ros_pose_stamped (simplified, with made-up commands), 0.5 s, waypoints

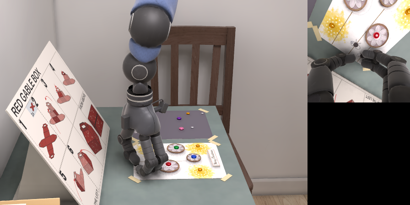R 707 -507 804, 0 0 -100, 9 100 0, 14, tips 0 -19 159, 15 18 160, -15 17 160. Base. Camera 1353 212 1426, -63 -66 -42, -73 69 1
pose: {position: {x: 0.7074, y: -0.5074, z: 0.8044}, orientation: {x: -0.047, y: -0.999, z: -0.001, w: 0.002}}
gripper: {position: 0.0143}
thumb: {thumb_x: 0.0000, thumb_y: -0.0194, thumb_z: 0.1589}
index: {index_x: 0.0152, index_y: 0.0177, index_z: 0.1603}
middle: {middle_x: -0.0152, middle_y: 0.0171, middle_z: 0.1601}
base: {forward: 0.0000, left: 0.0000, turn_left: 0.000}

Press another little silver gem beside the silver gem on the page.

pose: {position: {x: 0.7120, y: -0.5229, z: 0.8089}, orientation: {x: -0.047, y: -0.999, z: 0.000, w: 0.001}}
thumb: {thumb_x: 0.0000, thumb_y: -0.0194, thumb_z: 0.1590}
index: {index_x: 0.0152, index_y: 0.0179, index_z: 0.1602}
middle: {middle_x: -0.0152, middle_y: 0.0172, middle_z: 0.1601}
base: {forward: -0.0001, left: 0.0000, turn_left: 0.000}
